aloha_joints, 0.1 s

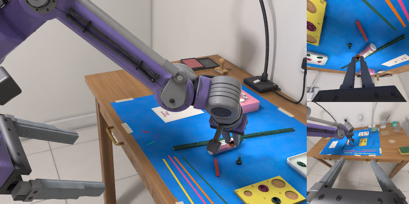R joints 8 -2 111 59 72 114, 442 -48 1052, 35 76 -54, 76 -57 -31, 80. L joints 11 45 119 -35 74 82, 576 437 815, 5 59 -81, -100 8 0, 12. Torso joints 289. Camera 670 -362 1339, -33 82 -47, 93 37 0
[0.195, 0.789, 2.084, -0.606, 1.298, 1.423, 0.16, 0.139, -0.034, 1.930, 1.029, 1.256, 1.993, 1.00, 0.289]

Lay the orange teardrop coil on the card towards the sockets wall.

[0.269, 0.737, 2.147, -0.590, 1.259, 1.359, 0.13, 0.138, -0.034, 1.930, 1.028, 1.255, 1.993, 1.00, 0.289]
